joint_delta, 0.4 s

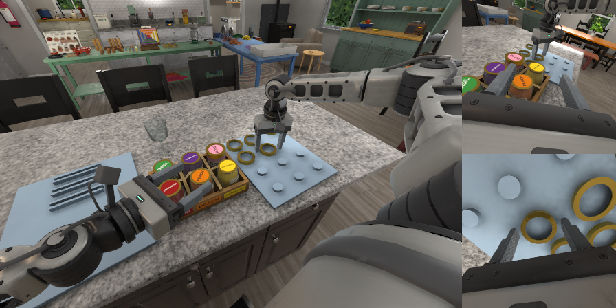R joints 98 73 -112 91 -87 76 41, 428 -436 30, 0 0 -100, 40 92 0, 74. L joints 74 32 -101 122 -24 -19 -85, 359 -121 140, 26 -95 -14, -96 -27 0, 77. Torso joints 354. Base. Head -35 42. Camera 109 -48 426, 61 -43 -66, -58 -82 0

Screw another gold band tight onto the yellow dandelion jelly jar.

R493498498498498490500500 B500500500
